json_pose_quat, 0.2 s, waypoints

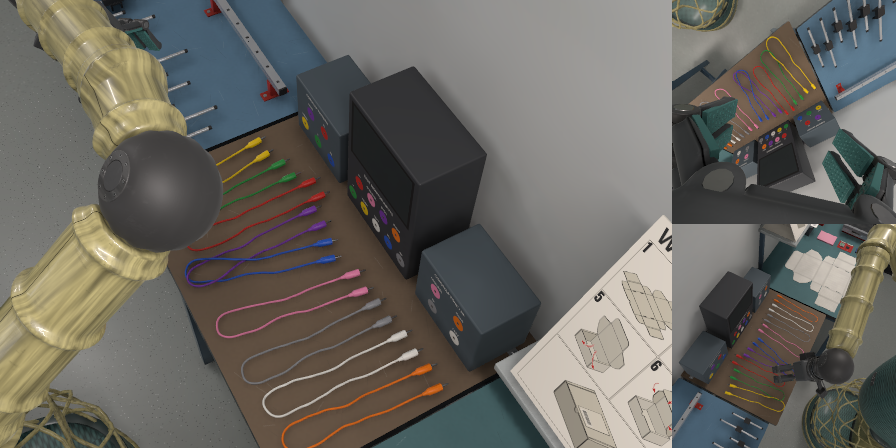R 530 194 391, 37 -8 -93, 74 63 24, 112. Camera 367 -743 1333, 27 48 -83, 87 -49 0
{"arm": {"position": [0.530, 0.194, 0.391], "rotation": [0.185, 0.429, 0.883, 0.047], "gripper": 0.112}}

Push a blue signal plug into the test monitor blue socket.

{"arm": {"position": [0.569, 0.168, 0.368], "rotation": [0.221, 0.510, 0.827, 0.080]}}
